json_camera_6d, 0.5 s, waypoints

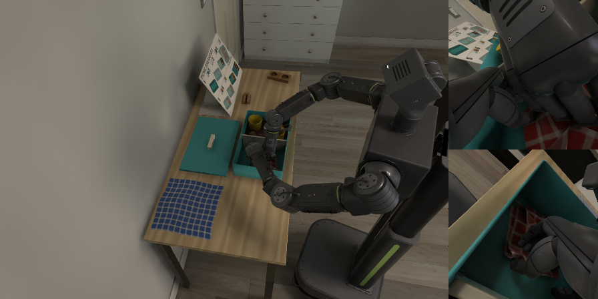R 233 29 1510, 13 49 86, -29 85 -44, 24, tips 13 21 104, 18 58 105, 3 58 105, -11 55 102, -24 59 92. L 149 16 1529, 6 50 86, 8 86 -51, 24, tips 12 -21 105, 18 -58 106, 3 -58 105, -11 -56 102, -24 -58 92. Base. Camera 1229, -7 -63 -77
{"right": {"position": [0.233, 0.029, 1.510], "rotation": [0.949, 0.194, -0.248, -0.289, 0.851, -0.438], "gripper": 0.024, "thumb": [0.013, 0.021, 0.104], "index": [0.018, 0.058, 0.105], "middle": [0.003, 0.058, 0.105], "ring": [-0.011, 0.055, 0.102], "little": [-0.024, 0.059, 0.092]}, "left": {"position": [0.149, 0.016, 1.529], "rotation": [0.995, -0.103, -0.013, 0.083, 0.859, -0.505], "gripper": 0.024, "thumb": [0.012, -0.021, 0.105], "index": [0.018, -0.058, 0.106], "middle": [0.003, -0.058, 0.105], "ring": [-0.011, -0.056, 0.102], "little": [-0.024, -0.058, 0.092]}, "base": [0.000, 0.000, 0.000]}

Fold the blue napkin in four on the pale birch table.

{"right": {"position": [0.230, 0.005, 1.482], "rotation": [0.949, 0.193, -0.249, -0.292, 0.834, -0.468], "gripper": 0.025, "thumb": [0.013, 0.021, 0.104], "index": [0.018, 0.059, 0.105], "middle": [0.003, 0.058, 0.105], "ring": [-0.011, 0.058, 0.102], "little": [-0.023, 0.060, 0.092]}, "left": {"position": [0.146, -0.008, 1.501], "rotation": [0.995, -0.102, -0.011, 0.081, 0.845, -0.529], "gripper": 0.025, "thumb": [0.012, -0.020, 0.104], "index": [0.018, -0.058, 0.105], "middle": [0.003, -0.058, 0.105], "ring": [-0.010, -0.059, 0.103], "little": [-0.023, -0.060, 0.092]}, "base": [0.000, 0.000, 0.000]}
